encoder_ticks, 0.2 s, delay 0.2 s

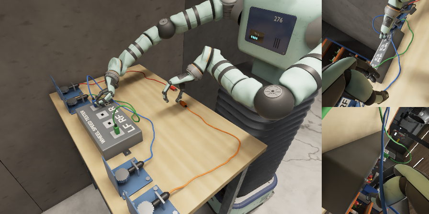R joints 69 40 -89 36 10 49 -26, 715 -217 78, 93 20 -32, -19 98 5, 11, tips 11 29 104, 18 52 106, 5 53 106. L joints 68 19 -74 107 51 -120 118, 456 -50 102, 32 11 -94, -93 22 -29, 31, tips 13 -18 104, 18 -61 105, 4 -61 105. Torso joints 285. Base. Camera 765 490 546, -34 -71 -61, -89 46 -3
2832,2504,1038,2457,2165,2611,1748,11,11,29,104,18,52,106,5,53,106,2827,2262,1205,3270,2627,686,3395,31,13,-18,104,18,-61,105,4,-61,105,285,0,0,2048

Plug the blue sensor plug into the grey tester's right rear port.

2824,2419,1012,2273,2128,2718,1748,1,20,71,75,16,18,87,4,32,96,2832,2259,1204,3257,2625,698,3388,31,13,-18,104,18,-61,105,4,-61,105,284,0,0,2048
